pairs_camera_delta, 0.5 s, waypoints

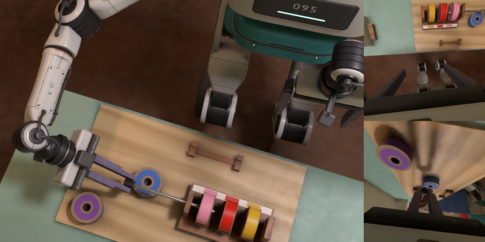R -132 147 1212, 73 43 53, 31 -90 31, 21. L 280 -14 1093, 0 32 95, -97 -21 7, 128. Camera 1272, 0 -32 -95

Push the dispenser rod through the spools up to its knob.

R: position x=+83 y=+25 z=-9 rotation rx=-0.1 ry=+0.2 rz=-0.1 grip=-21 | L: position x=+0 y=+0 z=+0
